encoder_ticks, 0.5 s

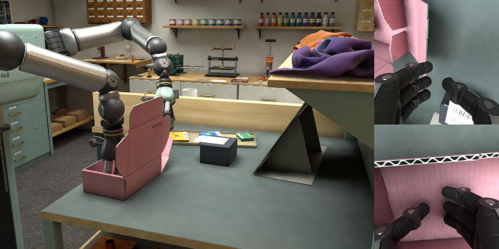R joints 97 13 -116 81 -65 10 68, 572 -60 869, 1 3 -100, -2 100 3, 18, tips 0 -19 142, 23 16 145, 0 17 145, -23 17 145. L joints 111 55 -120 102 -48 12 55, 597 234 975, 26 -37 -89, -2 92 -39, 14, tips 0 17 144, 23 -15 146, 0 -15 146, -23 -15 146. Torso joints 736. Base. Camera 1223 -973 1352, -40 88 -26, 91 41 0
3152,2197,732,2972,1303,2166,2819,18,0,-19,142,23,16,145,0,17,145,-23,17,145,3311,2671,686,3214,1502,2187,2674,14,0,17,144,23,-15,146,0,-15,146,-23,-15,146,736,0,0,2048

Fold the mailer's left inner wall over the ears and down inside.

3138,2198,728,2967,1318,2163,2813,21,0,-19,144,23,18,146,0,19,146,-23,19,146,3245,2653,668,3202,1583,2143,2664,16,0,18,145,23,-16,146,0,-16,146,-23,-16,146,733,0,0,2048
